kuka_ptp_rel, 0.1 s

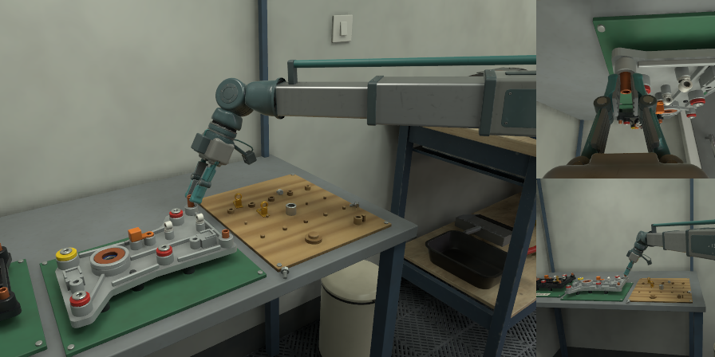R joints 57 87 165 165 26 -71 -62, 594 -659 77, 50 0 -87, 0 100 0, 13. Torso joints 657. Base. Camera 916 139 464, -50 -78 -38, -84 55 -1

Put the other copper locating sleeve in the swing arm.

PTP_REL {A1 0.05, A2 0.04, A3 -0.6, A4 -0.6, A5 0.19, A6 0.06, A7 -0.06}
GRIP(23.7)
